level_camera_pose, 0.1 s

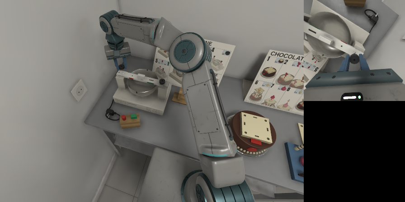R -156 508 560, 0 100 0, -96 0 -28, 28. Base. Camera 719, 0 83 56, 100 0 0
R461627390500600500404500472028 B500500500

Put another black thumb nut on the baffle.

R461632390500600500404500472000
